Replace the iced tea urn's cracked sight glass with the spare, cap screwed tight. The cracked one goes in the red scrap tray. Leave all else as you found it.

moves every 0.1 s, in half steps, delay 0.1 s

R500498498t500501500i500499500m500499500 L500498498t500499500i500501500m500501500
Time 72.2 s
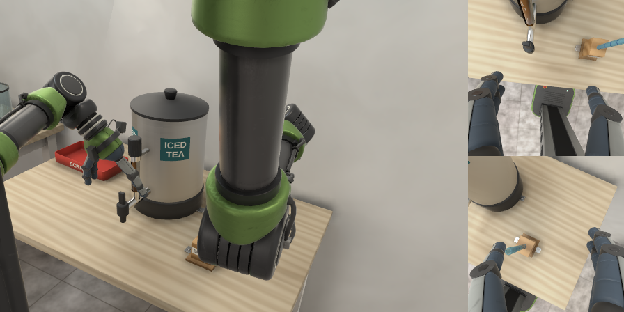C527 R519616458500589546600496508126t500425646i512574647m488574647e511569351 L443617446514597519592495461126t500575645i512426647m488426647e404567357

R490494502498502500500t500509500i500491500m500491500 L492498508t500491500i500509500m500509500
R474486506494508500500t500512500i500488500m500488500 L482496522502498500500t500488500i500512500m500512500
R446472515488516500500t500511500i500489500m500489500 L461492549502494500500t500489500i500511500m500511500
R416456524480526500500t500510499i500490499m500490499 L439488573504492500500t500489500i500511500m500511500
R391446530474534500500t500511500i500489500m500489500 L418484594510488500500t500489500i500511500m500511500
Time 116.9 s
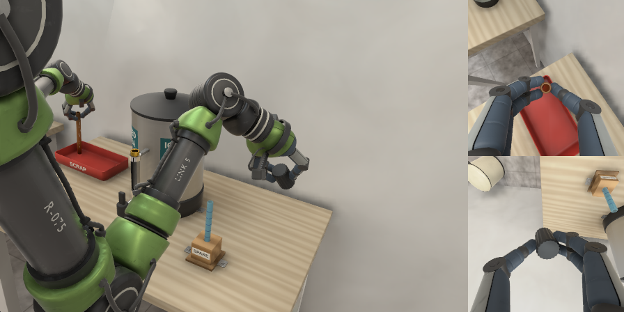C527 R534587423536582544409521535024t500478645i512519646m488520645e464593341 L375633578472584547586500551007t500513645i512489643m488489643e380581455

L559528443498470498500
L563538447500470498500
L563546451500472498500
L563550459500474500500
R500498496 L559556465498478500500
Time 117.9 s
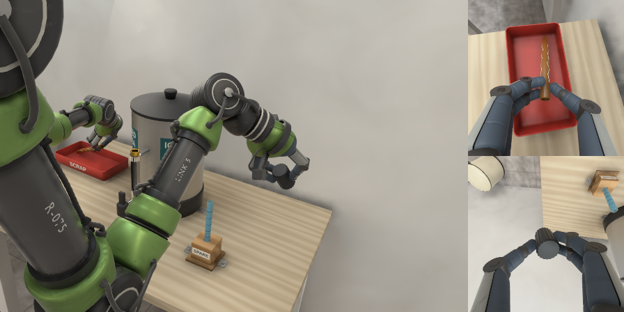C527 R534587424536582544409521535024t500478645i512519646m488520645e464593342 L398653561459585534564501577007t500513646i512491642m488487644e391586447

L512552488m499508496
L508546492498500498500
L506536494
L504522496
L502510496500500498500m500507497
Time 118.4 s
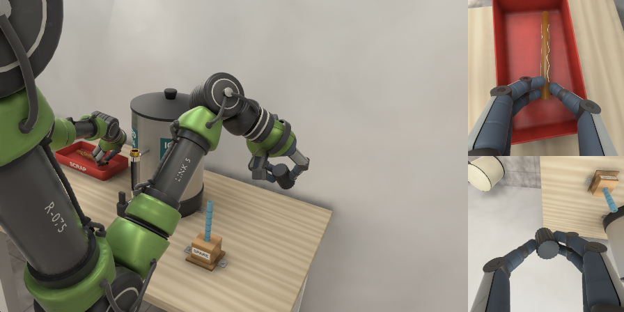C527 R534587424536582544409521535024t500478645i512519646m488520645e464593342 L400665559460586533564501577007t500513646i512491643m488487644e393584450

Lm500506497
hold
Lm500505498
hold
Lt500496499i500502500m500503499
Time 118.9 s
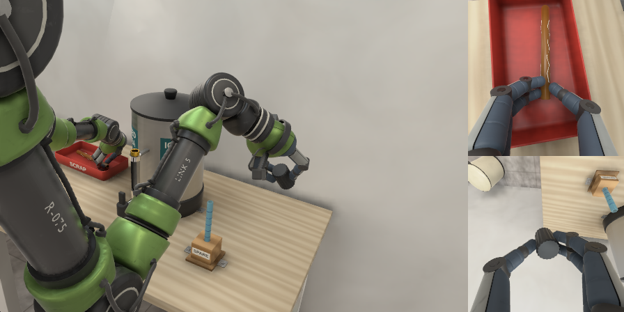C527 R534587424536582544409521535024t500478645i512519646m488520645e464593341 L401667559460586533564500577007t500513646i512490643m488487644e393584450

Lt500499500i500501500m500501500
Lt500501500i500499500m500499500
Lt500503500i500497500m500498500
Lt500504500i500496500m500497500
Lt500510499i500491501m500492500
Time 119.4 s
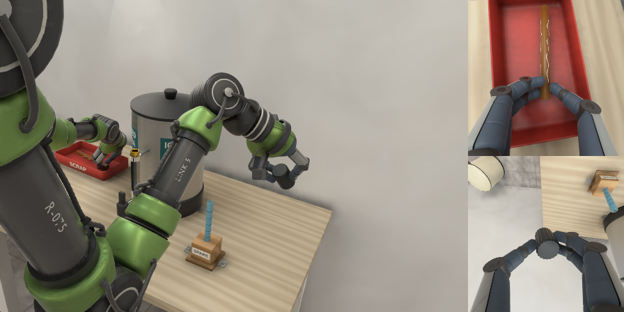C527 R534587424536582544409521535024t500478645i512519646m488520645e464593341 L401667559461586533564500577010t500514646i512490643m488485644e393583450

Lt500510499i500491502m500492501
Lt500507500i500492503m500495502
Li500494502
Lm500499501
L500494498i500497501
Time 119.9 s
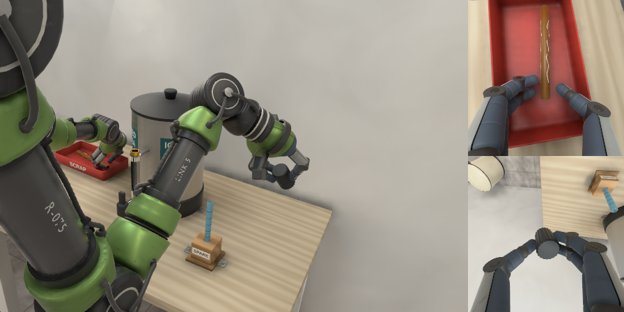C527 R534587424536582544409521535024t500478645i512519646m488520645e464593341 L401667559461586533564500577030t500525646i512479646m488477646e393583450

L500484498m500499500
L500466496
L498442496
L498422492502502502500
L494406480504508508500
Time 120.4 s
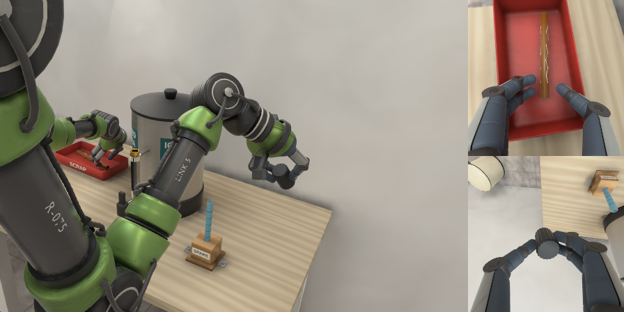C527 R534587424536582544409521535024t500478645i512519646m488520645e464593341 L401660559461586533564500577032t500525646i512476647m488476646e392586446

L489398462508520516500
L487390438514534526500
L486388414517546536500
L496384400517554546500
L510384392515560552500
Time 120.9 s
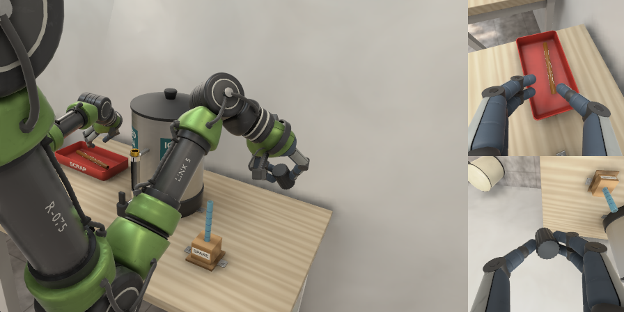C527 R534587424536582544409521535024t500478645i512519646m488520645e464593341 L399640550457577546576504564032t500525646i512476647m488476646e388593429

L526384391511564558500
L538390391507566564500
L550396391503566572500
L556404391501568578500
L560412393502570582500
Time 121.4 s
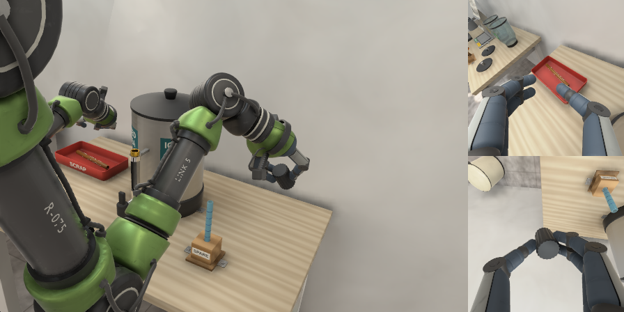C527 R534587423536582544409521535024t500478645i512519646m488520645e464593342 L405615528457553573589539524032t500525646i512476647m488476646e381596404

L560420399502570586500
L558430403502570586500
L558440409504572586500
L556452415506574584500
L558462421510576582500
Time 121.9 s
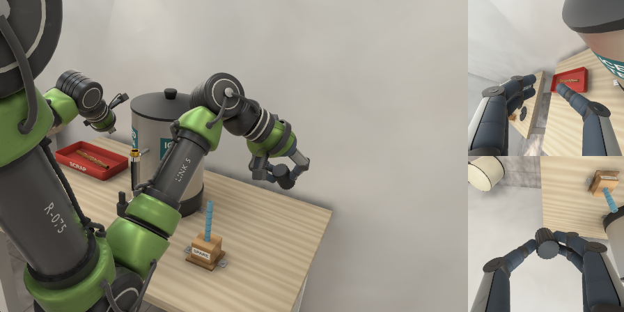C527 R534587423536582544409521535024t500478645i512519646m488520645e464593342 L418597506476529593550585485032t500525646i512476647m488476646e373595393

Rt500524490i500483494 L559472427514578580500
L559482431515580576500
L559492433517582572500
L561500435519584570500
L563508435521586568500
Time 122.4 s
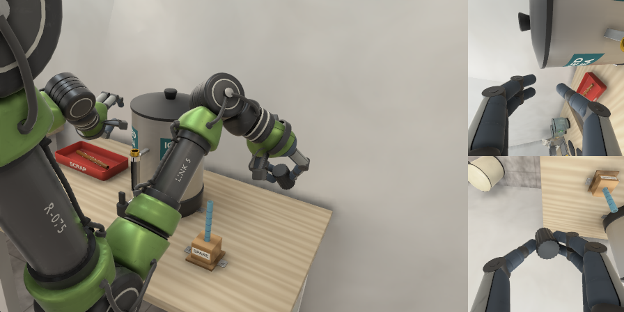C527 R534587423536582544409521535024t500478645i512519646m488520645e464593342 L433590490521519596482597485032t500525646i512476647m488476646e362593388

L565516435523586564500
L565526433525588562500
L565534433527588561500
L567542435531588561500
L571550437531588561500
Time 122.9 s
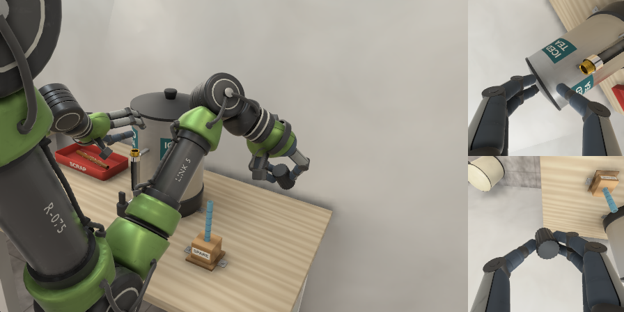C527 R534587423536582544409521535024t500478645i512519646m488520645e464593342 L448595475567526569441575529032t500525646i512476647m488476646e353590384

L577560441533588561500
L585566446533586563500
L597570450535584565500
L609568454533580565500
L619562456533576563500
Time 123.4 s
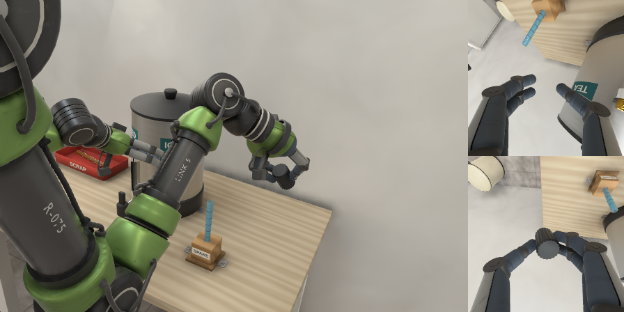C527 R534587423536582544409521535024t500478645i512519646m488520645e464593342 L467609462581552527451533581032t500525646i512476647m488476646e357592390

L615550460529566557500
L591534468523550546500
L562520477515534532500
L532508485
L512502492504508506500
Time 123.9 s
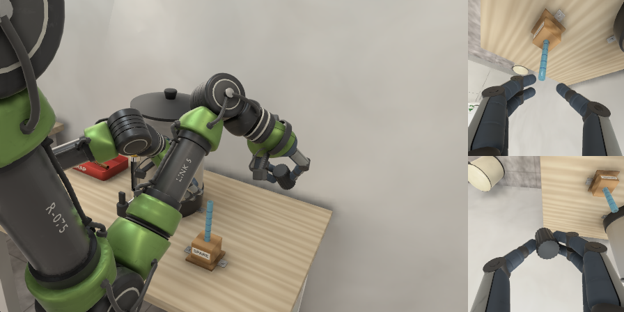C527 R534588423536582544409521535024t500478645i512519646m488520645e464593342 L489620454562578507487502599032t500525646i512476647m488476646e378596403

hold
hold
hold
hold
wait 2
L498498500
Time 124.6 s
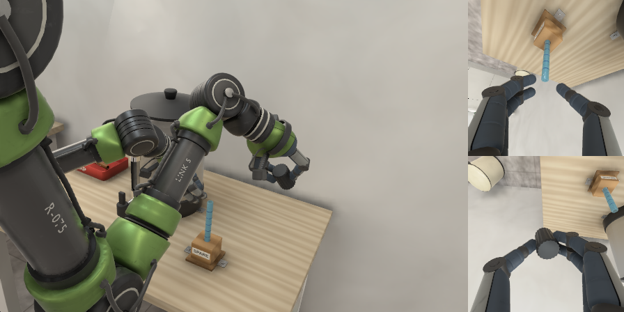C527 R534587423536582544409521535024t500478645i512519646m488520645e464593342 L491621453560580506491500600032t500525646i512476647m488476646e380596403

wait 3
L504506500
L510516500
L518528502498500500500
L524536502
L528540501
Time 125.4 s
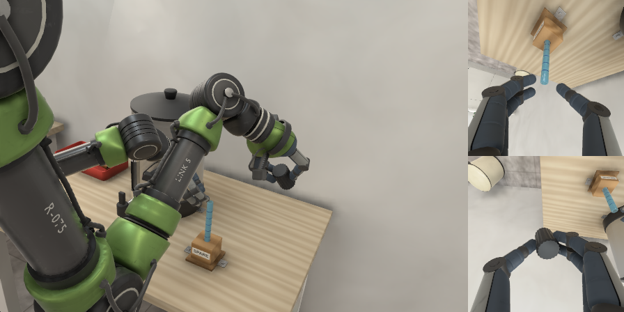C527 R534587423536582544409521535024t500478645i512519646m488520645e464593342 L493624454560580505491500600032t500525646i512476647m488476646e381596404

L526538502
L520530502
L514520500
hold
hold
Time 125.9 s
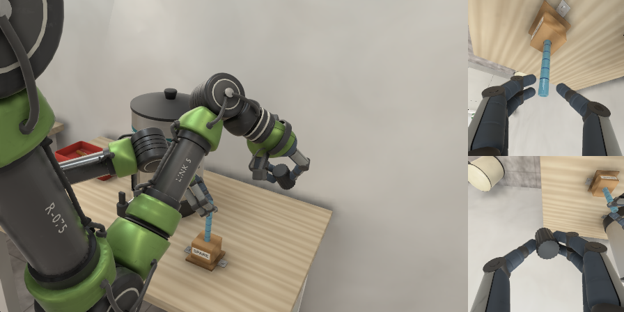C527 R534587423536582544409521535024t500478645i512519646m488520645e464593342 L498631454560580505491501600032t500525646i512476647m488476646e385596405

hold
Lt500495501i500504501m500503501
Lt500493500i500508498m500508498
Lt500492499i500508498
Lt500491498i500508498m500508498
Lt500492498i500508497m500508497
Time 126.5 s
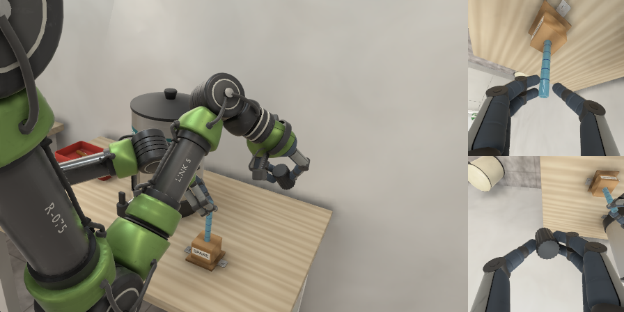C527 R534587423536582544409521535024t500478645i512519646m488520645e464593342 L498631454560580505491501600018t500518646i512483645m488483645e385596405

Lt500492498i500508497m500507497
Lt500492498i500508497m500507497
Li500508497m500507497
Lm500507497
hold
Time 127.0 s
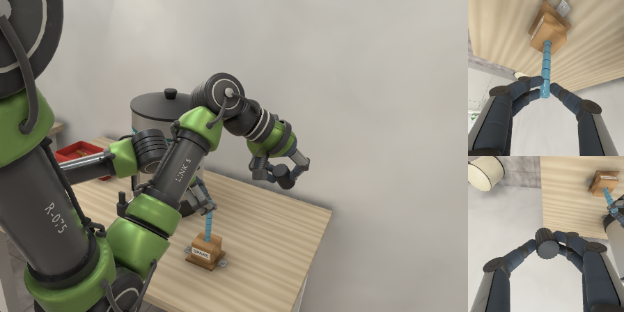C527 R534587423536582544409521535024t500478645i512519646m488520645e464593342 L498631454560580505490501600008t500513645i512488644m488488643e385596405

hold
R498494498 L500494498
R498484498e502486502 L500484498i500506497e504486502
R498466498e502468502 L500466500e502468502
R498448498e502452502 L498448500e502454502
R498436498e504446506 L498436498e504448502
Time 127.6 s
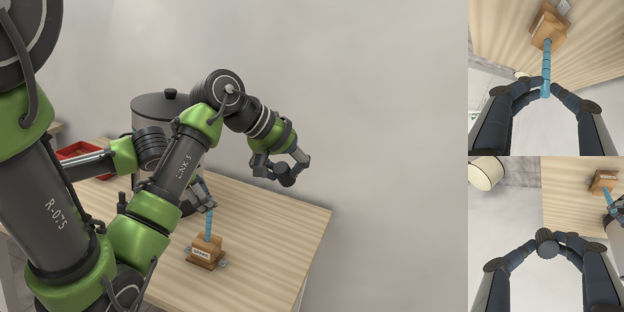C527 R534585423536582544409521535024t500478645i512519646m488520645e464591342 L498629454560580505491501600008t500513645i512488644m488488643e385594405

R498440498e504446504 L498440498e502448502
R498444498e502448504 L498444498e502448502
R498448498e502448502 L498448498e502450500
R500448498e502450502 L498448498e502450500
R500450498e502450500 L498450498e502450500
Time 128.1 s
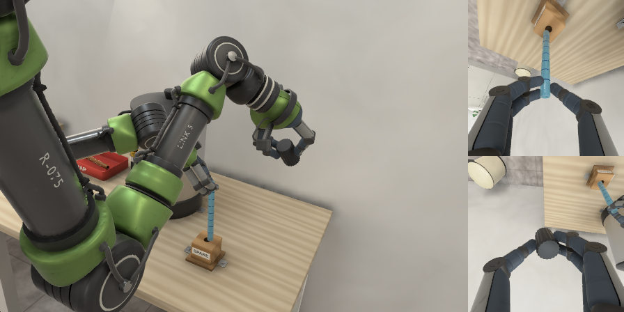C527 R534572423536582544409521535024t500478645i512519646m488520645e464579342 L498616454560580505490501600008t500513645i512488644m488488643e386583405

R498452498e500450500 L498452498e502450500
R498460498e498452496 L498458498e502450500
R498474498e498462494 L498474498e502460500
R498488498
hold
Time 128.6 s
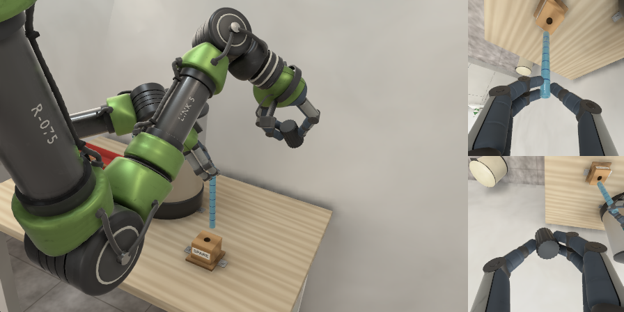C527 R534563423536582544409521535024t500478645i512519646m488520645e464569342 L498607454560580505491501600008t500513645i512488644m488488643e385572405

hold
L500496500
hold
hold
L492488502500498500500
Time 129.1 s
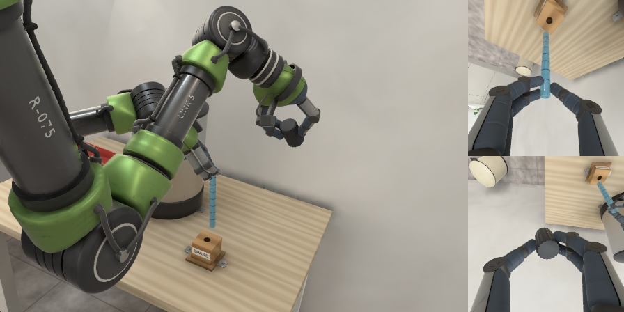C527 R534563423536582544409521535024t500478645i512519646m488520645e464568341 L498607454560580505491501600008t500513645i512488644m488488643e385571405

L482476506500494502500
L464452517502488502500
L446430525502480502500
L429414533502474502500
L421406540500470504500
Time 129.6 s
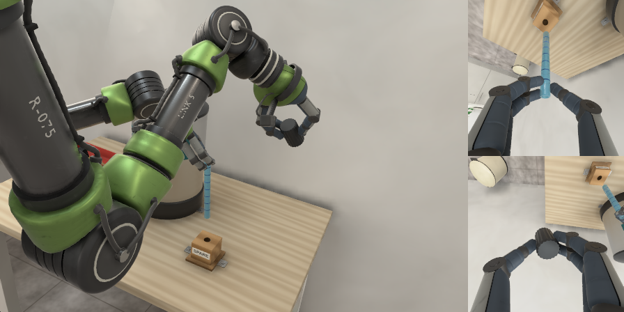C527 R534563423536582544409521535024t500478645i512519646m488520645e464568341 L493600457559580510484500599008t500513645i512488644m488488643e384572405

L415404542500468504500
L415402544500468504500
L417400542502468504500
L421396540502470504500
L423396539500468504500
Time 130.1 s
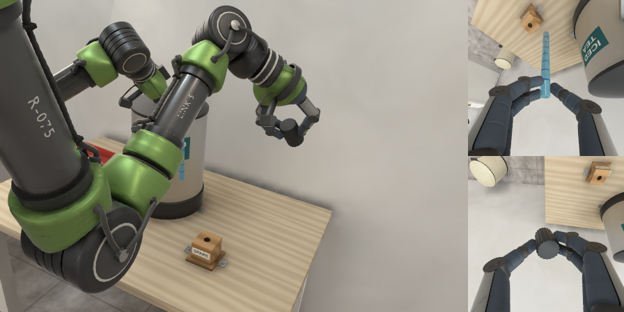C527 R534563423536582544409521535024t500478645i512519646m488520645e464568341 L475579467553582523462499592008t500513645i512488644m488488643e382572404

L421400540500468504500
L417422544500466506500
L409454548500466506500
L413494546500466506500
L425526537500470504500
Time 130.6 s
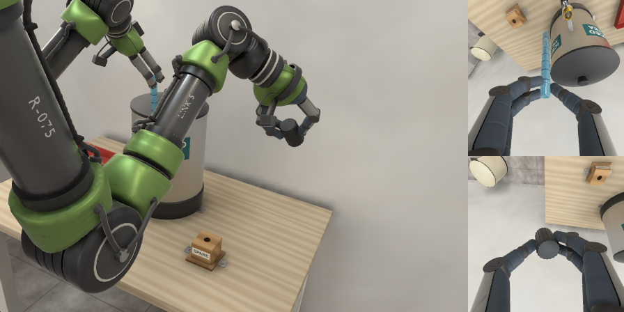C527 R534563423536582544409521535024t500478645i512519646m488520645e464568342 L455560478542583536438497579008t500513645i512488644m488488643e388571408

L446538525500480502500
L470534513500488502500
L488522504
hold
L500504500
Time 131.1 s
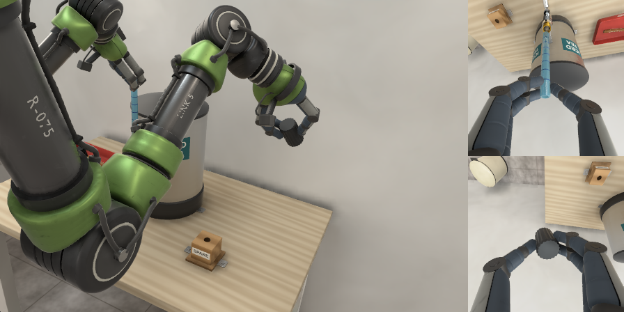C527 R534562423536582544409521535024t500478645i512519646m488520645e464568341 L446566483536584540429496571008t500513645i512488644m488488643e383572405

hold
hold
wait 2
L496508496
L494520494
L494524494
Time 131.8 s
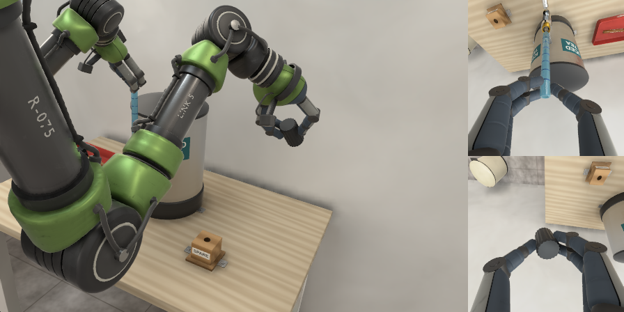C527 R534562423536582544409521535024t500478645i512519646m488520645e464568342 L446568483536584541429496571008t500513645i512488644m488488643e382572404

L496520496
L498514498
L500514498
L500514498
L500510498
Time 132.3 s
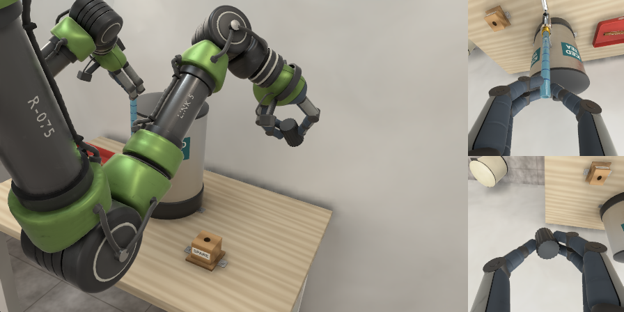C527 R534562423536582544409521535024t500478645i512519646m488520645e464568342 L445572482536584541429496571008t500513645i512488644m488488643e380572403

L498506498
hold
hold
hold
L500508498
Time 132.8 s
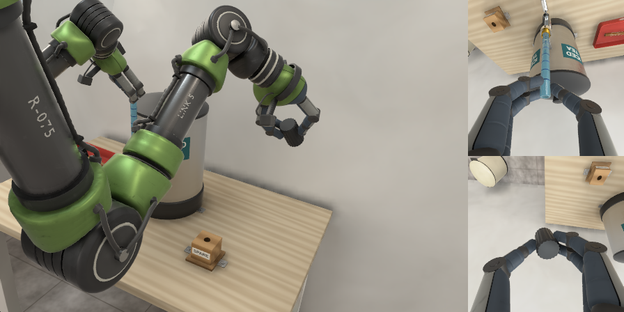C527 R534562423536582544409521535024t500478645i512519646m488520645e464568342 L445574482536584541429496571008t500513645i512488644m488488643e379571402

L500524498
L500546496
L498566496
L498580496
L498586498
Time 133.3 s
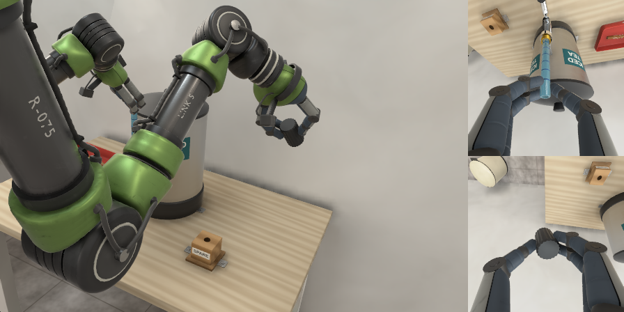C527 R534563423536582544409521535024t500478645i512519646m488520645e464568342 L445583482536584541429496571008t500513645i512488644m488488643e376571400

L500586498
L500580498
L500568498
L498554498
L498540498
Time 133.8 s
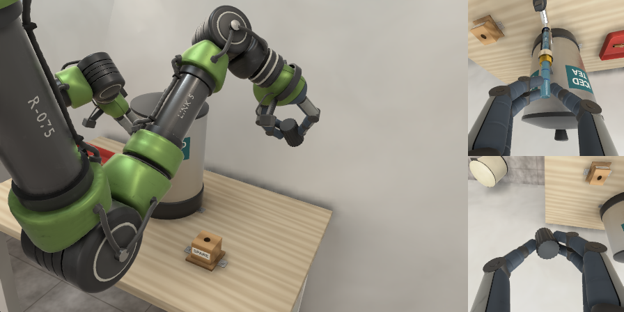C527 R534562423536582544409521535024t500478645i512519646m488520645e464568342 L446600482536584541429496571008t500513645i512488644m488488643e371571396

L498532496
L498522496
L500514498
hold
L500502498
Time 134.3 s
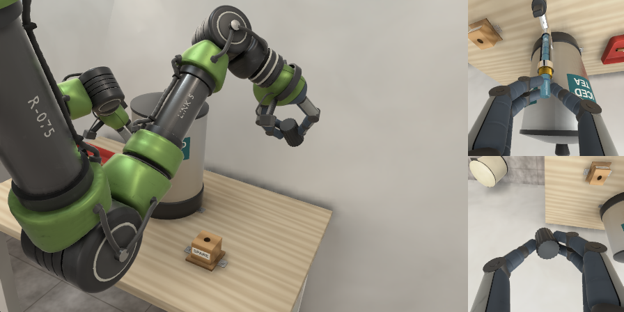C527 R534562423536582544409521535024t500478645i512519646m488520645e464568342 L446607482536584541429496571008t500513645i512488644m488488643e370570395

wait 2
L498498498
Lt500495498i500505498m500504498
Lt500498499i500502499m500501499
Lt500501500i500499500m500499500
Lt500502500i500498500m500498500
R496498500 Lt500503500i500496500m500497500
R484502508496496502500 L496490494t500504500i500495500m500496500
R466504523492492506500 L490478488t500509500i500491502m500491502
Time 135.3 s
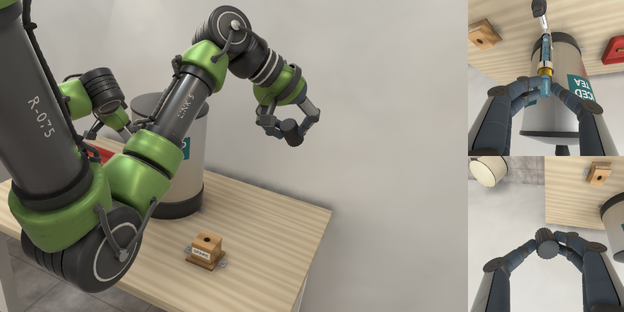C527 R534562424536582544409521535024t500478645i512519646m488520645e464568342 L446607482536584541429496571014t500516645i512485644m488486643e370570395

R437510545486486510500 L480458478i500493502m500492503
R409516566482482514500 L468440475498498502500i500495502
R390520580478476516500 L451424473492496504500i500497501m500497502
R380522586476472516500 L436418481488494506500t500501500i500498501
R376522588476468516500 L420426502486490508500
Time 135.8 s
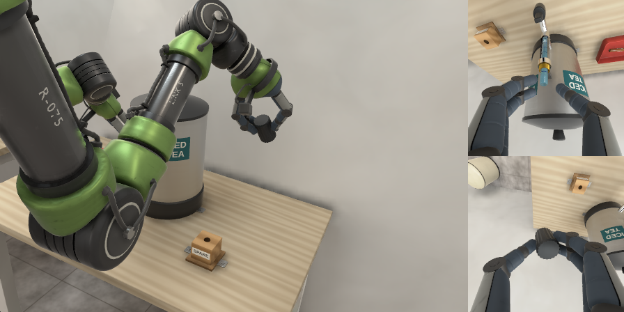C527 R520566434525589538404517523024t500478645i512519646m488520645e463566349 L441597478535585540429496570030t500524645i512478646m488477646e367570393

R374524586476468516500 L410444524488488508500
R372524582474470516500 L407474554494486504500
R371524578474474516500 L407502574502486502500
R369522577472474517500 L408522588506486500500
R367522577472476517500 L406530592508486498500
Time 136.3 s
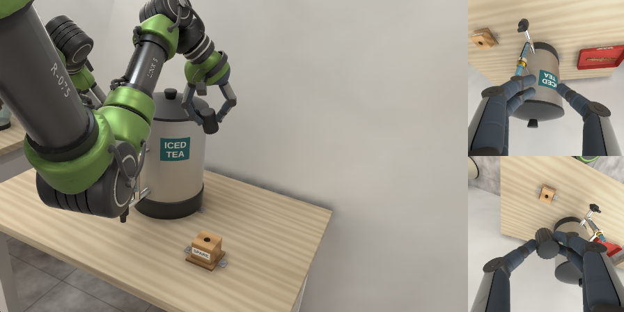C527 R491571453506597523400507498024t500478645i512519646m488520645e459559365 L422587485528589536423499564031t500525645i512476646m488476647e371570390

R369526579470472517500 L402528592508486498500
R376532582472470517500 L400526588508486498500
R382542584476466518500 L402524584508488498500
R390550582482464520500 L409524578510488498500
R405556570488464520500 L429520561508490498500
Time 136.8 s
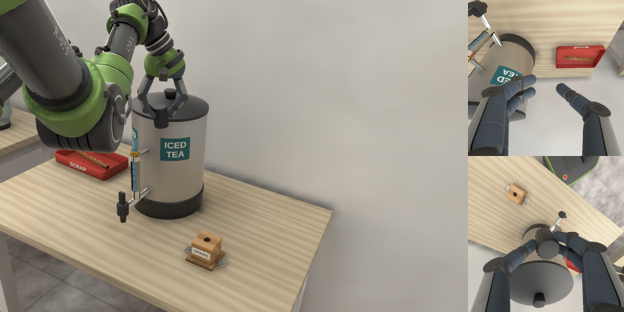C527 R460580473490600498404490474024t500478645i512519646m488520645e450543387 L398594507526586544417497555031t500525645i512476646m488476647e379571393

R425556553494470518500 L451516543508492498500
R453546531498480512500 L472508523
R474530514500490508500
R492516502
R498506500
